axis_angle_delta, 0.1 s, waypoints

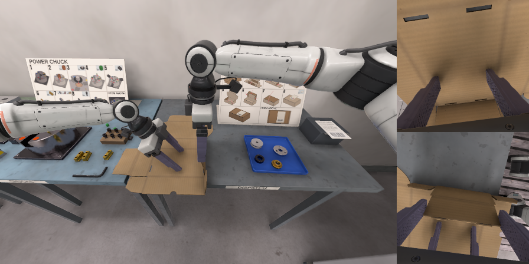R 456 -46 118, -1 -1 -100, -99 10 1, 123. L 470 41 19, -5 -50 -86, 99 -10 0, 80. Base. Head -5 43. Camera 152 -7 455, 73 -7 -68, -9 -100 0

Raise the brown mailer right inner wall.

right position: 0.1 0.6 -0.1; rotation: 0.50 -0.39 0.77 0.6; gripper: 12.8
left position: -0.1 0.0 -1.0; rotation: 0.78 -0.32 -0.54 0.4; gripper: 8.0
base: 0.0 0.0 0.0
